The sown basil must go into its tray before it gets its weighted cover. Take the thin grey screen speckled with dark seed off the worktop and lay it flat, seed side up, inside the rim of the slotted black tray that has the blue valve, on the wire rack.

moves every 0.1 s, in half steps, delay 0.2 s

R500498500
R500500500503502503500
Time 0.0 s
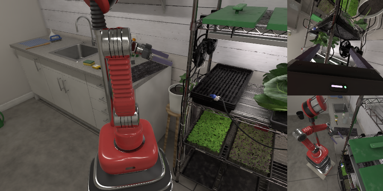C533 R534610512592538501496505600128

R502502499505502506500
R504508499510506515500
R507512499516510523500
R505520503523514535500
R502526506531518545500
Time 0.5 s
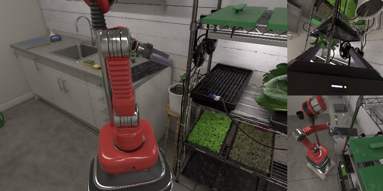C533 R535612512588547500500499600128

R494528512537522550500
R487528518538526551500
R480530526537528550500
R473530537537530550500
R468530546537532550500
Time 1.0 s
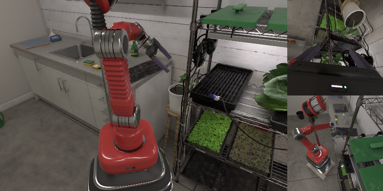C533 R533620516562578504526474593128

R467530558536536548500
R468530569533538548500
R470530578530540547500
R478530587525544547500
R485530597522546547500
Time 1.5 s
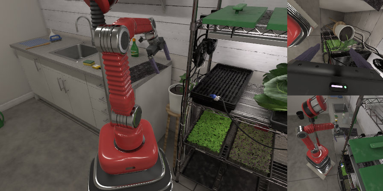C533 R524628531528595516566469569128

R495534609518548545500
R506534616515550542500
R514536620512552534500
R521534619510552528500
R525534618508552522500
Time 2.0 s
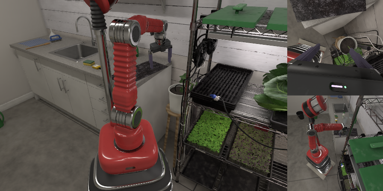C533 R524637558501597524595492529128

R531534619505554516500
R531532619506556511500
R532532620507556505500
R532532620507556502500
R531532621510558500500
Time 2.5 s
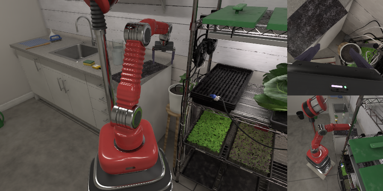C533 R531645589500596528598506481128

R522530621512560496500
R512532621511560491500
R491534617512558486500
R472536612511556478500
R450532601514550473500
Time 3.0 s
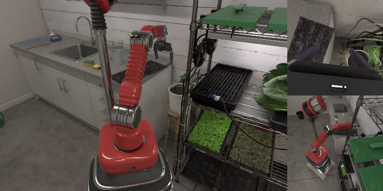C533 R536654619519593530576506435128

R437536591513546469500
R430532576515540468500
R429534562513532469500
R443534543513522474500
R459544525509514482500
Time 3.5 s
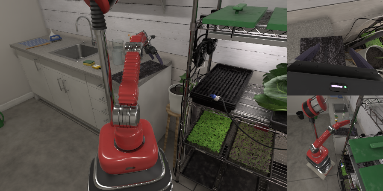C533 R521664640551582526546500411128

R479542512507508489500
R489532506
R497518503500500497500
hold
hold
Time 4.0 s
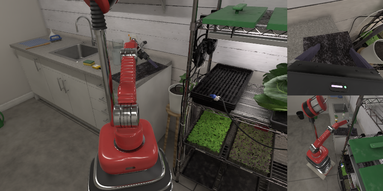C533 R515673643560576526539500408128

hold
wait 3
R500496500
hold
hold
hold
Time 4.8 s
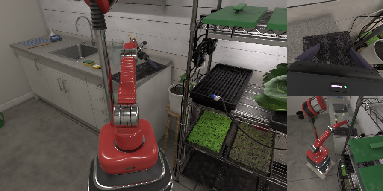C533 R515673643560575526539500408128

R500502500
R500506500
R499510498
R499508498
R498506501
R498506501
R500508503500498500500
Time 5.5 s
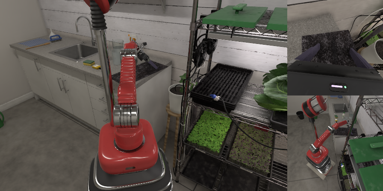C533 R515675643560575526539500408128

R498512507501494502500
R497512515501486502500
R494514525501478502500
R492514535500470503500
R488514540500462503500
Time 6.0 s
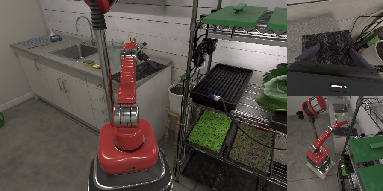C533 R514675645560575529544500410128

R487516541500458503500
R483516539501458502500
R482516538500458503500
R480516536500456503500
R479518535500456503500
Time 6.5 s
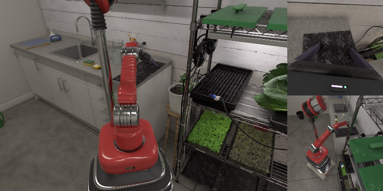C533 R511675655548575546570499428128

R477518532498456501500
R477518529498458501500
R477518526498458501500
R475518523498456501500
R473518521498456501500
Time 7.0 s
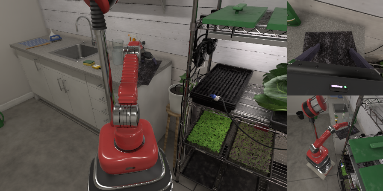C533 R506675663529575560590500456128

R474520518498458501500
R471520515497458500500
R472520513496456501500
R472520510496456501500
R475520507497460500500
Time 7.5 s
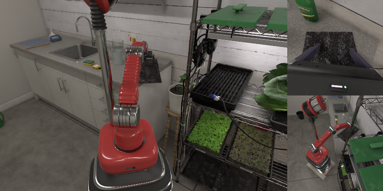C533 R499675668507574566600500490128

R474520506497464500500
R481520502497470500500
R487520500497478500500
R490520498
R493520498496494498500
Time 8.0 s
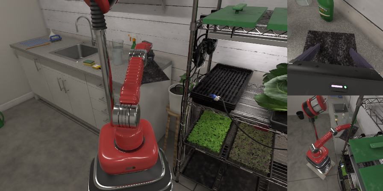C533 R494675670488574566598500518128

hold
hold
R497510497497496500462
R497498497
R499476493496498501500
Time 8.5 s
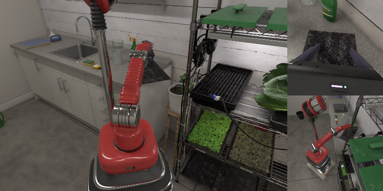C533 R493675670486574565598500521128

R500450484498500504500
R507430458499504511500
R512432429496506521500
R517438407496508527500
R516448398497510528500
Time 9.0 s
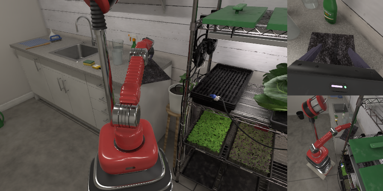C533 R494666664482575564598506521105

R515456393498512530500
R512464390497512531500
R515472388497512531500
R514476386498514530500
R512482388500514528500
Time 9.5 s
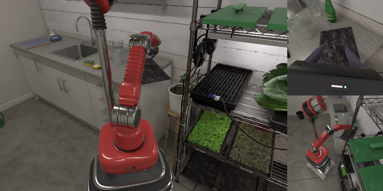C533 R498654638470570565595531511090

R511484386500516528500
R511488386500516528500
R511490386500516528500
R511494386501516530500
R511496386504516530500
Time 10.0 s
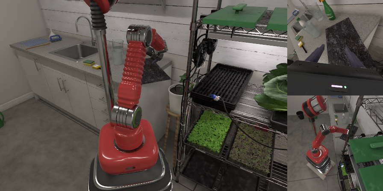C533 R501650610463561571585553498090

R511500386504518530500
R512504388504518530500
R512508390507520531500
R513514395508520532500
R512524403509518534500
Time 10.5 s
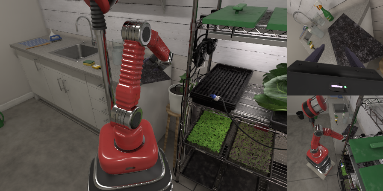C533 R504650581461547579567574489090

R512534416509518534500
R512544432510518535500
R510552448510516535500
R507560467510514535500
R503560482512512534500
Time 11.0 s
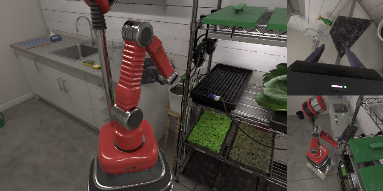C533 R507658560464529589539591486090

R499560498515512534500
R496556511515512532500
R494546518514510527500
R494534518512506521500
R496520514507504515500
